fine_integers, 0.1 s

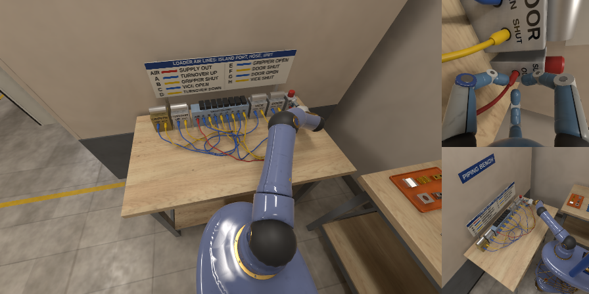R 700 -444 71, 91 -13 -39, 21 -67 72, 24, tips 0 -20 132, 17 10 132, -17 10 132. Base. Head -12 52. Camera 14 135 710, 60 -13 -79, -21 -98 0
70028,-44441,7111,20855,8194,12977,2361,0,-1999,13208,1676,975,13246,-1722,1021,13218,0,0,0,-2092,9067

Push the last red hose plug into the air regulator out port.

68457,-43692,9872,21044,8122,13055,2331,0,-1990,13207,1668,1004,13221,-1786,1072,13264,2,4,3,-2093,9060
